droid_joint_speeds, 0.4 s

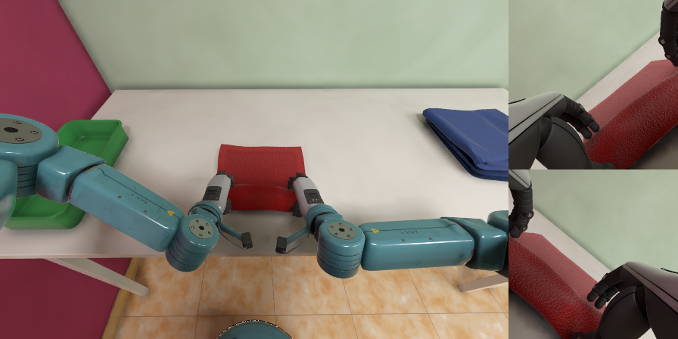R joints 62 41 -93 132 -13 -88 95, 460 -104 830, 41 9 -91, 91 0 42, 46, tips 15 17 124, 21 78 125, 4 78 125. L joints 93 24 -124 128 3 -93 125, 468 69 829, 41 -9 -91, -91 0 -41, 47, tips 15 -17 124, 21 -78 125, 4 -78 125. Torso joints 242. Base. Head 0 50. Camera 171 0 1292, 64 0 -77, 0 -100 0

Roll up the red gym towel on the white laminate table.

[0.04, 0.00, 0.05, 0.06, 0.12, -0.06, -0.06, 0.46, 0.002, -0.006, -0.001, 0.000, 0.000, 0.000, 0.000, 0.002, 0.000, 0.05, 0.03, 0.06, 0.08, 0.09, -0.01, -0.04, 0.46, -0.001, 0.007, 0.001, 0.000, 0.000, 0.000, 0.000, -0.002, 0.000, 0.000, 0.000, 0.000, 0.000, 0.00, 0.00]
